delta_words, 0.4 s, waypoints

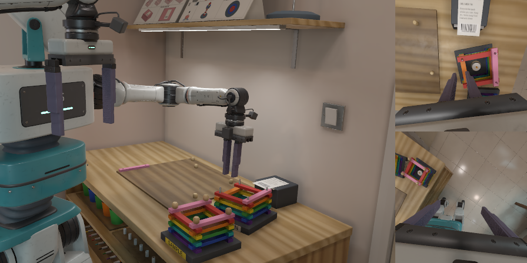R -224 166 765, 0 100 0, -49 0 -87, 128. L 125 428 1244, -4 100 -4, 72 0 -70, 27. Base. Camera 572, 1 23 97, 100 -3 0

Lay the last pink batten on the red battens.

R right 0 tipaway 0 L left 105 down 18 away 113 tipnear 3 cw 4 tipleft 4
